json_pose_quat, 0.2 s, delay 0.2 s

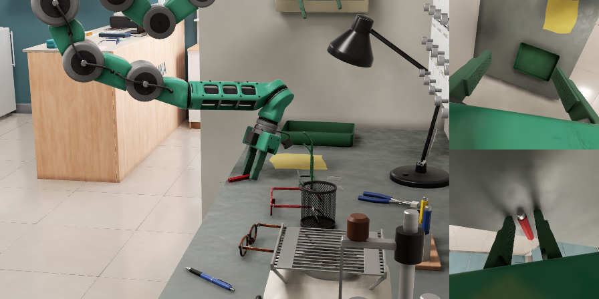R 468 -60 3, -29 -25 -92, 67 -75 0, 31. L 639 376 442, 27 -27 -92, -96 -4 -27, 104. Camera 742 -1937 608, -17 95 -27, 98 18 -1
{"right": {"position": [0.468, -0.060, 0.003], "rotation": [0.068, 0.916, 0.350, -0.182], "gripper": 0.031}, "left": {"position": [0.639, 0.376, 0.442], "rotation": [0.001, 0.696, -0.691, 0.195], "gripper": 0.104}}

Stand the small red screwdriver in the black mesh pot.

{"right": {"position": [0.467, -0.059, 0.001], "rotation": [0.069, 0.917, 0.350, -0.181], "gripper": 0.000}}
